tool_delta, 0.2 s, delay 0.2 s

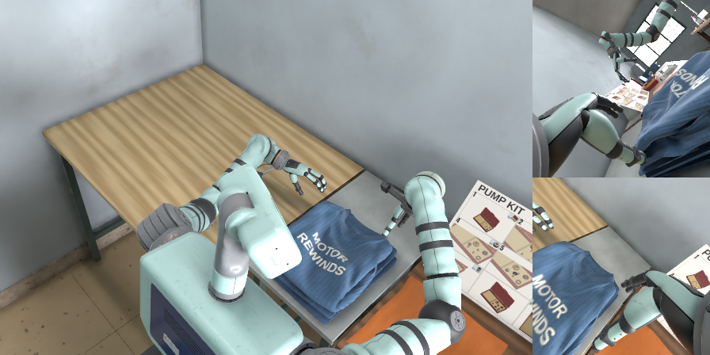R 375 954 818, -38 91 -16, 57 36 74, 81, tips 13 -11 103, 18 89 104, 3 90 106. L 187 1043 1033, 54 79 -29, -69 62 37, 70, tips 13 2 105, 18 -81 105, 3 -81 105. Base. Camera 1174, 3 69 72, 100 -5 0

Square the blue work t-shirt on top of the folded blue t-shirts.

R505520521493487479499t500500500i500499501m500500500 L500484502479495490511t500506500i499494499m500494500 B500500500
